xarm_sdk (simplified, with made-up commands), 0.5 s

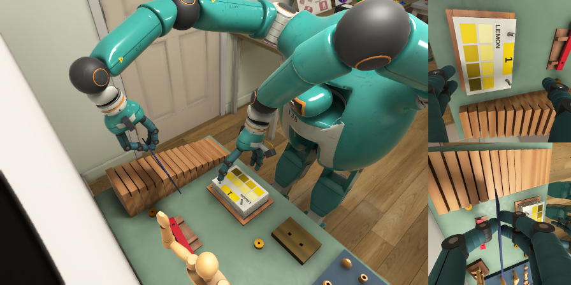R 558 -199 998, -31 5 -95, -95 7 31, 0, tips 0 -8 144, 12 6 146, -12 6 146. L 354 -55 879, 28 -4 -96, 96 -4 28, 121, tips 0 70 145, 12 -68 146, -12 -68 146. Base. Camera 728 307 1472, -45 -58 -68, -78 62 -1
right.set_servo_cartesian([558.2, -199.0, 998.4, 161.8, 1.3, -94.8])
right.set_gripper_position(0)
right.move_thumb(0.0, -7.7, 144.3)
right.move_index(11.5, 6.2, 145.6)
right.move_middle(-11.5, 6.1, 146.4)
left.set_servo_cartesian([353.9, -55.0, 879.0, 163.7, 1.3, 87.1])
left.set_gripper_position(814)
left.move_thumb(0.0, 69.6, 145.3)
left.move_index(11.5, -68.5, 146.3)
left.move_middle(-11.5, -68.2, 146.4)
base.move(0.0, 0.0, 0.0)

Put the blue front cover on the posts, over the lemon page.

right.set_servo_cartesian([464.5, -149.9, 991.8, 141.8, 1.1, -99.9])
right.move_thumb(0.0, 15.8, 130.1)
right.move_index(11.5, -11.3, 136.3)
right.move_middle(-11.5, -14.4, 135.6)
left.set_servo_cartesian([362.0, -70.7, 942.5, 143.6, 1.1, 83.1])
left.set_gripper_position(815)
left.move_thumb(0.0, 70.2, 145.4)
left.move_index(11.5, -68.4, 146.4)
left.move_middle(-11.5, -68.8, 146.5)
